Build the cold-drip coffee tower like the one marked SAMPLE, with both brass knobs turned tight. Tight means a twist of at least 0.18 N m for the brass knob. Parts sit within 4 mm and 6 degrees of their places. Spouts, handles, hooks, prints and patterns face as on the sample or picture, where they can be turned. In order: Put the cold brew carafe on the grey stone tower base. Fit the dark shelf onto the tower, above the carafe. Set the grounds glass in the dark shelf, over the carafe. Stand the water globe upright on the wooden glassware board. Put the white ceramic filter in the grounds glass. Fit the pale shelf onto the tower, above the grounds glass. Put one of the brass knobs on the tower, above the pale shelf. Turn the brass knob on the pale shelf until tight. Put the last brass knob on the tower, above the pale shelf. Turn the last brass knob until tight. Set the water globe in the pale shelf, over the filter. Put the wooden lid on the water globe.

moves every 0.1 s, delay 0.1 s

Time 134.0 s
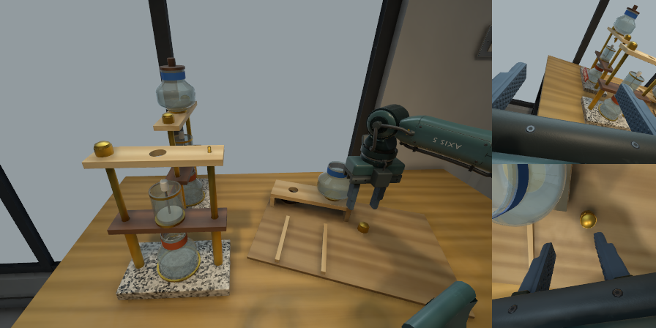C528 R573597368500600500600500504048e612542303 L396549279507506600599484494110e406609186 E472529

R510515503
R504506501
hold
hold
R499509500501500500500
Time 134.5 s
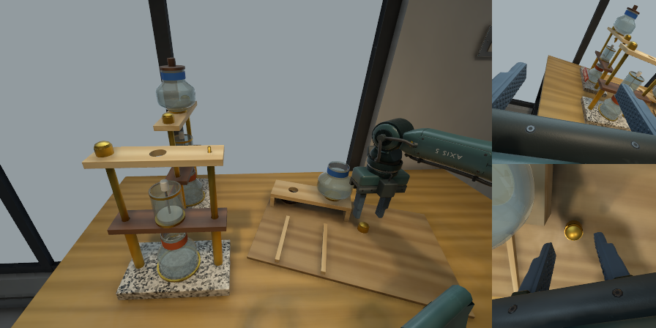C528 R577602369500600500600500505048e612544302 L396549279507506600599484494110e406609186 E472529

R500518500
R500523500
R500522500
R500518500
R500512500
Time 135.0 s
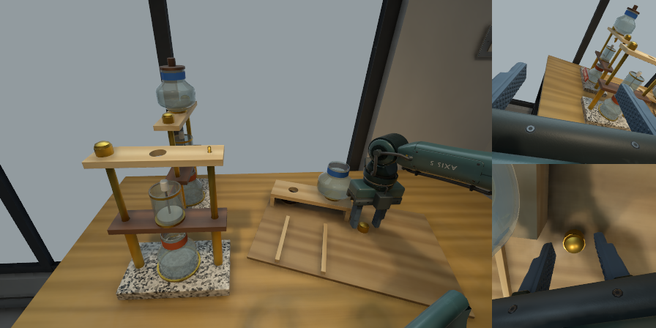C528 R577612369500600500600500505048e612544303 L396549279507506600599484494110e406609186 E472529

hold
R500501500
R500500500
R500500500500500500460
R500500500500500500460
R500500500500500500460
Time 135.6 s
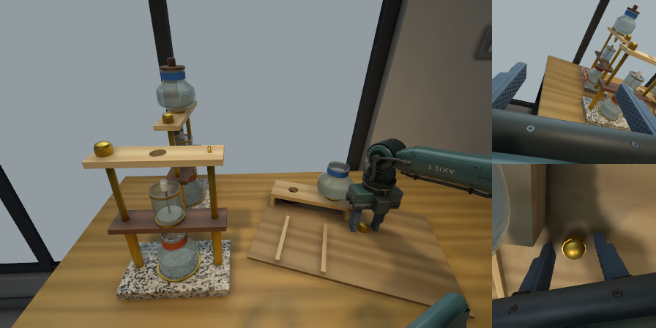C528 R577614369500600500600500505044e612544303 L396549279507506600599484494110e406609186 E472529

R500500500500500500465
hold
hold
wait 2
R496486498
R491472497501499500500
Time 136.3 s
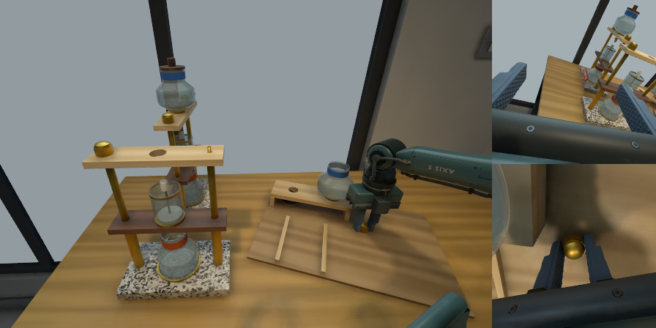C528 R577614369500600500600500505026e612544303 L396549279507506600599484494110e406609186 E472529

R484464495503493499500
R480465493505488498500
R481471493506484498500
R483477495506482498500
R484481496506481498500
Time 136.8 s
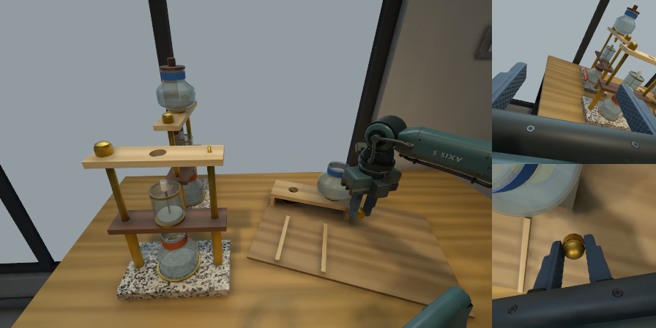C528 R569598366502600507598497520026e613544301 L396549279507506600599484494110e406609186 E472529

R484482496506482498500
R484482496506482497500
R484482496507482497500
R483482496507481497500
R483482496507482497500
